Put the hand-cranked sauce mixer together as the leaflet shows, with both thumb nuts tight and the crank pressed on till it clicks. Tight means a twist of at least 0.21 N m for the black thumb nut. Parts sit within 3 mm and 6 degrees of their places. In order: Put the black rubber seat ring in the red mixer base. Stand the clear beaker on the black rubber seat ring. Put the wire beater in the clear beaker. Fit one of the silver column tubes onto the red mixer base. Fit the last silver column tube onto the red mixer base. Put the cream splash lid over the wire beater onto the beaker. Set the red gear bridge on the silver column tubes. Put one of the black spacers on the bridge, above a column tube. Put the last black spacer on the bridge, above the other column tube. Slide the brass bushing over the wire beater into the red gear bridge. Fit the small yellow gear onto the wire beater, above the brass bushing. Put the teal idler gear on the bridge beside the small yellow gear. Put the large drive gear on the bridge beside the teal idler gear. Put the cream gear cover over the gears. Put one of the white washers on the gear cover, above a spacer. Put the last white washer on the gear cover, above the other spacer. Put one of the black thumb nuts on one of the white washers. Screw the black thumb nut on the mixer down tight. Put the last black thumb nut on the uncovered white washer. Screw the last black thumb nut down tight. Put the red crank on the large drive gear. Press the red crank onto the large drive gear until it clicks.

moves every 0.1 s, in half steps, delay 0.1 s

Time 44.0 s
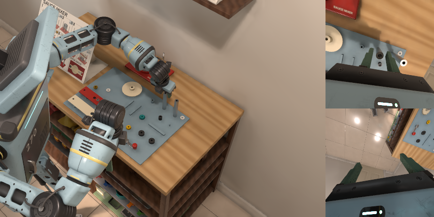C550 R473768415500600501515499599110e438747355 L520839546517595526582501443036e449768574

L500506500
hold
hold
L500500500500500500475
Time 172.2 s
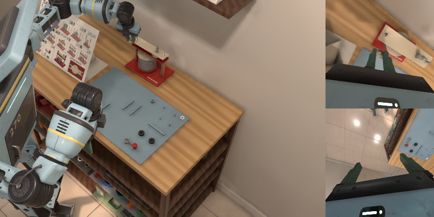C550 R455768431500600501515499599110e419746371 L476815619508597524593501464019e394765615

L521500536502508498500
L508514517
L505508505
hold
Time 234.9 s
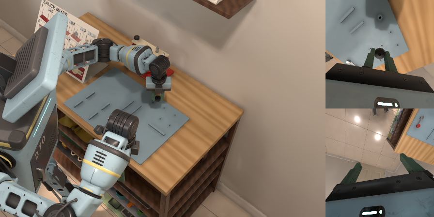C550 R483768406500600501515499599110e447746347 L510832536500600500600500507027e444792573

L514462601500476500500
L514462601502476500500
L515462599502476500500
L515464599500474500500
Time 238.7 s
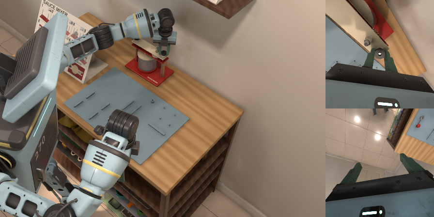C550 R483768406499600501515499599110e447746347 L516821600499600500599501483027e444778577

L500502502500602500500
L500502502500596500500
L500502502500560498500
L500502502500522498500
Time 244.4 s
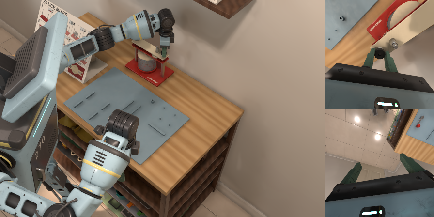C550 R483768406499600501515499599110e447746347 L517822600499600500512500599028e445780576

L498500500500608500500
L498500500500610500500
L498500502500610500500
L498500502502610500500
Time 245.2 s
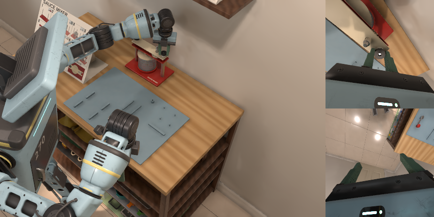C550 R483768406500600501515499599110e447746347 L516822600499600500597501477028e444778577

L500500502500602500500
L500500502500564500500
hold
hold
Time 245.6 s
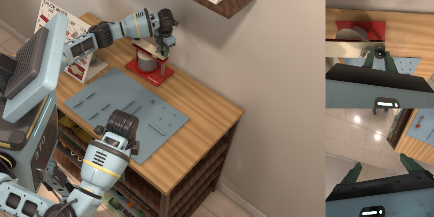C550 R483768406500600501515499599110e448746347 L516822600499600500561501421028e444777578

L500500502500500498500
hold
hold
L500500502500452500510
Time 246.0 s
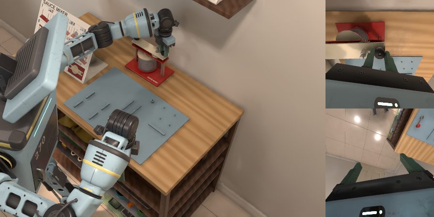C550 R483768406500600501515499599110e448746347 L516822600500600500560500420028e443777578

L500500502500406500507
L500500500500390500500
L500500498500390500500
L500500498500390500500
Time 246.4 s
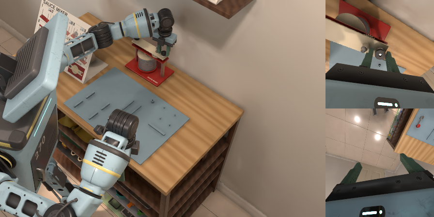C550 R483768407500600501515499599110e448746347 L516822600499600501593501463035e443778578

L500500500500390500500
L500500500498390500500
L500500500500390500500
L500500500500390500500e502500498
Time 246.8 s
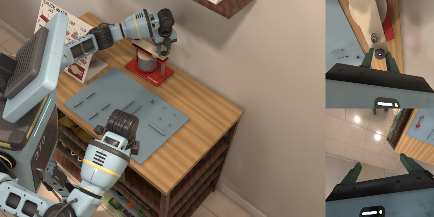C550 R483768406500600501515499599110e448746347 L516822600499600500589500545035e444779577

L502500500500392500500
L500500500500392500500
L500502498500390500500
L500500500500390500500
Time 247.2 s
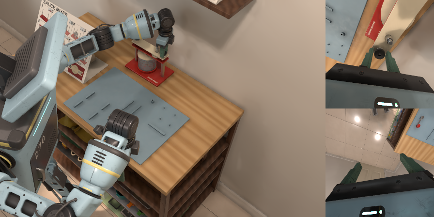C550 R483768406499600501515499599110e447746347 L516822600499600501527500596035e444780576

L500500500498390500500
L500500500500390500500
L500500500500392500500e502502500
L500500500500390500500
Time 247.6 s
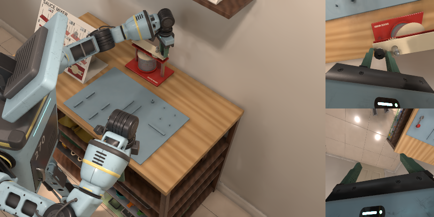C550 R483768406500600501515499599110e447746347 L516822600499600500446499584035e445781575

L500500502500390500500
L500500500500390500500
L500500500500390500500
L500500500500390500500
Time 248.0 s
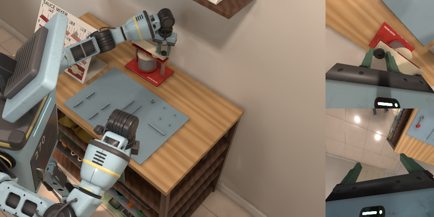C550 R483768406500600501515499599110e447746347 L516822600499600500400499506035e446783574

L500500500500392500500
L500500500500392500500e500504498
L500500500500390500500
L500500500500390500500
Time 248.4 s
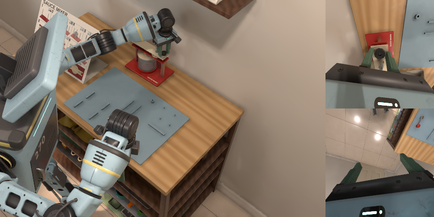C550 R483768406500600501515499599110e447746347 L516822600499600500421499438035e447784574

L500502498500398500500
L500500500500436500500
hold
hold
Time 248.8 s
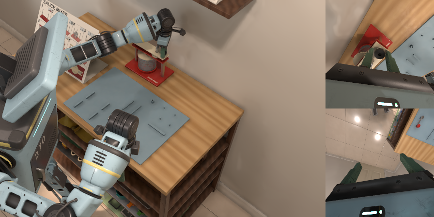C550 R483768406500600501515499599110e447746347 L516822600499600500479500402035e447786572

L500500500500500500484
hold
hold
hold
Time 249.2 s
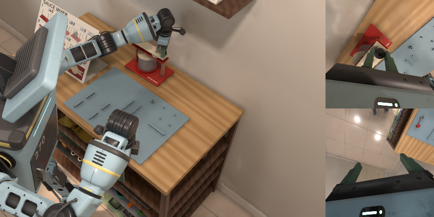C550 R483768406500600501515499599110e447746347 L516822600499600500481500402029e447786572

L500500500500508500500
L500500500500548500500
L500500500500588500500
L500500500500606500500
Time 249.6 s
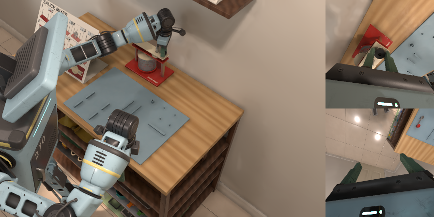C550 R483768406500600501515499599110e447746347 L516822600499600500457499410029e447785573

L500500500500610500500
L500500500500610500500
L500500500500610500500
L500500498500610500500
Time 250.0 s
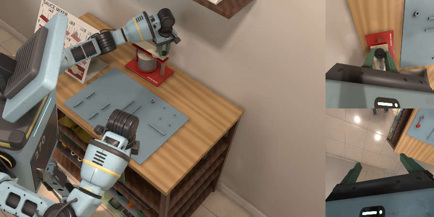C550 R483768406499600501515499599110e447746347 L516822600499600500404499471029e447783574

L500500498500608500500e491490509
L498500498500610500500
L498500498500610500500
L498500498500610500500
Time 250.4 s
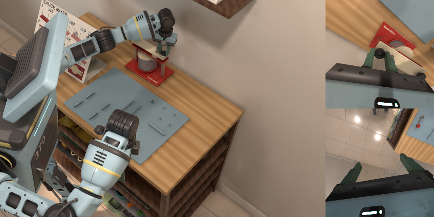C550 R484768406499600501515499599110e448746347 L517822600499600500409499542029e446782575

L498500498500610500500
L498500498500610500500
L498500500500610500500
L498500500500610500500
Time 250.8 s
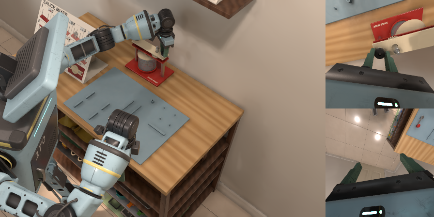C550 R484768406500600501515499599110e448746347 L517822600499600501471499596029e445781576

L496502501500608500500
L496500501500610500500
L496500501500610502500
L498500500500610502500
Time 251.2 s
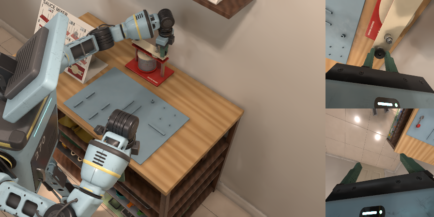C550 R484768406499600501515499599110e448746347 L517822600500600500552500586029e444780577

L498500502500610500500e497488505
L498500502500610500500
L498502502502610500500
L498502502502608500500
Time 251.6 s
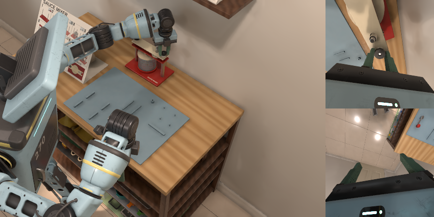C550 R483768406500600501515499599110e447746347 L517822600500600500598500519029e444778577

L498502502502608500500
L498502502500610500500
L500502502500602500500
L500502502500564500500
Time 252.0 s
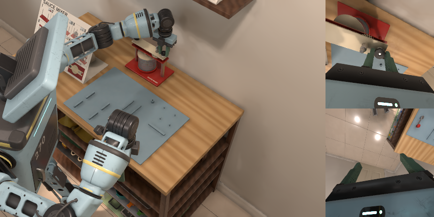C550 R483768406499600501515499599110e447746347 L516822600499600500580500440029e444777578

hold
hold
hold
L500500502500454500510
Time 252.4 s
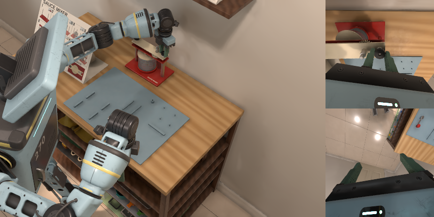C550 R483768406500600501515499599110e447746347 L516822600499600500560500420029e444777578

L500500502500408500506
L500502500500390500500
L500500498500390500500
L500500500500392500500e500498500
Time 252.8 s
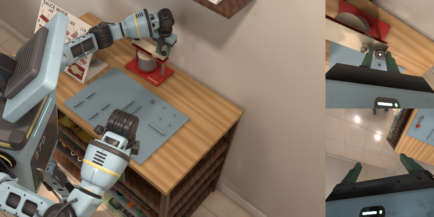C550 R483768407500600501515499599110e448746347 L516822600499600500593501464035e444778578

L500500500500390500500
L500500500500390500500
L500502500500390500500
L500500500500390500500
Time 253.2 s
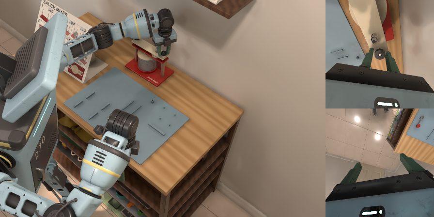C550 R483768406500600501515499599110e447746347 L516822600500600500589500545035e444778577

L500498500500390500500
L500500498498390500500
L500502500498392500500
L500500500500392502500
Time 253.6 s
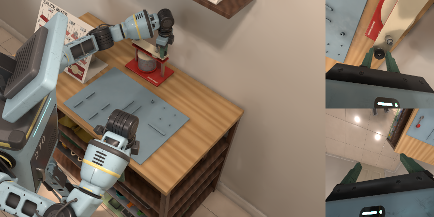C550 R483768406500600501515499599110e447746347 L516822600499600500526500597035e444780577

L500500500500390502500
L500500500500390500500e502502500
L500500500500392500500
L500500500500390500500
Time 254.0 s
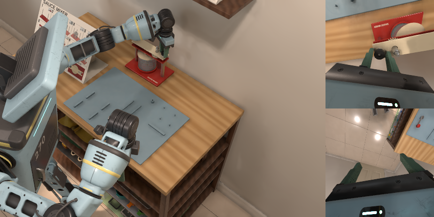C550 R483768406500600501515499599110e447746347 L516822600499600500446499584035e445781576

L502500498500390500500
L500500500500390500500
L500500500500390500500
L500500500500390500500
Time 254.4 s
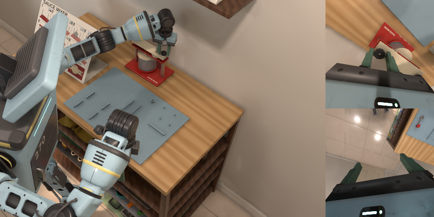C550 R483768406500600501515499599110e447746347 L516822600499600500401499516035e446783575

L500500500500392500500e500504498
L500500500500392500500
L500500500500390500500
L500502500500390500500
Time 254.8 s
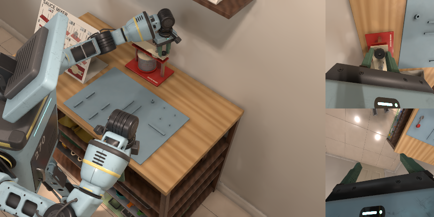C550 R483768406500600501515499599110e447746347 L516822600499600500429499430035e447785573

L500500500500398500500
L500500500500436500500
hold
hold
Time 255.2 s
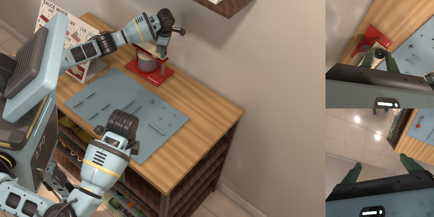C550 R483768406500600501515499599110e447746347 L516822600499600500479500402035e447786572

L500500500500500500484
hold
hold
hold
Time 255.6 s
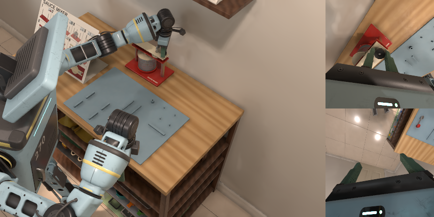C550 R483768406500600501515499599110e447746347 L516822600499600500481500402029e447786572

L500500500500508500500
L500500500500548500500
L500500500500588500500
L500500500500606500500
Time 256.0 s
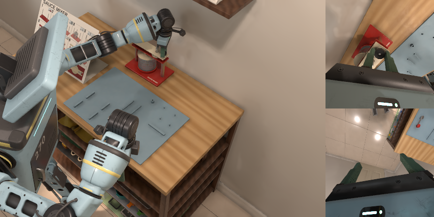C550 R483768406500600501515499599110e447746347 L516822600499600500457499410029e447785573

L500500500500610500500
L500500500500610500500e493488509
L500500500500610500500
L500500500500610500500
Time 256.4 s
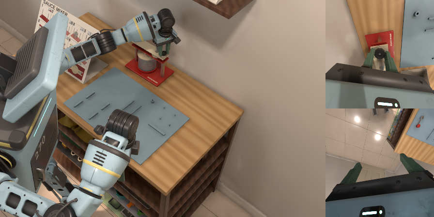C550 R483768406499600501515499599110e448746347 L516822600499600500408499461029e446783574

L500500498500610498500
L498500498500610498500
L498500498500610500500
L498500498500610500500
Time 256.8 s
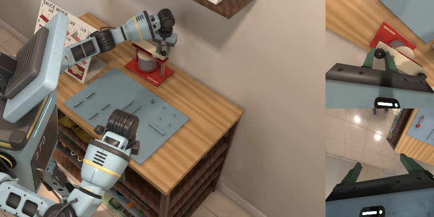C550 R484768407500600501515499599110e448746347 L517822600499600500409499542029e446782575

L498500498500608500500
L498500500500610500500
L498500500500610500500
L498500500500610500500e493488507
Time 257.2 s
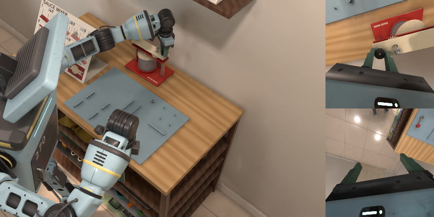C550 R483768406499600501515499599110e448746347 L517822600499600500481499598029e445781576

L498500500500610500500
L498500500500610500500
L498500500500610500500
L498500500500610500500
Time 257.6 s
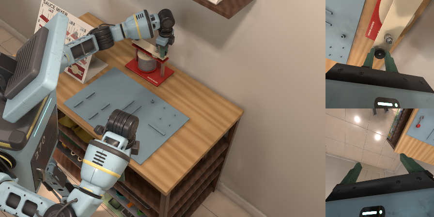C550 R483768406499600501515499599110e448746347 L517822600499600500560500580029e444779577

L498500502500608500500
L498500502500608500500
L498500502500610500500
L498500502500610500500
